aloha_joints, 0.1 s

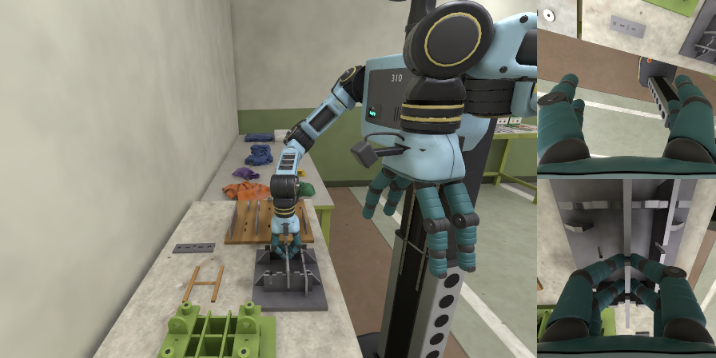R joints 43 19 -79 87 -132 82 80, 389 -31 83, -3 0 -100, -97 24 3, 0, tips 19 -7 130, 19 8 130, -19 8 130, -19 -7 130. L joints 84 96 -74 127 -83 98 -59, 343 382 392, 0 0 -100, 0 -100 0, 112, tips 19 66 131, 19 -66 131, -19 -66 131, -19 66 131. Torso joints 936. Base. Camera 587 637 583, -20 -92 -35, -97 23 -3
[1.465, 1.681, -1.285, 2.215, -1.454, 1.707, -1.028, 1.00, 0.019, 0.066, 0.131, 0.019, -0.066, 0.131, -0.019, -0.066, 0.131, -0.019, 0.066, 0.131, 0.747, 0.329, -1.378, 1.512, -2.311, 1.436, 1.403, 0.00, 0.019, -0.007, 0.130, 0.019, 0.008, 0.130, -0.019, 0.008, 0.130, -0.019, -0.007, 0.130, 0.936, 0.000, 0.000, 0.000]

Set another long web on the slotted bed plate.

[1.465, 1.682, -1.286, 2.216, -1.454, 1.706, -1.028, 1.00, 0.019, 0.066, 0.131, 0.019, -0.066, 0.131, -0.019, -0.066, 0.131, -0.019, 0.066, 0.131, 0.741, 0.322, -1.383, 1.493, -2.319, 1.421, 1.398, 0.00, 0.019, 0.016, 0.116, 0.019, -0.027, 0.102, -0.019, -0.027, 0.103, -0.019, 0.027, 0.104, 0.936, 0.000, 0.000, 0.000]
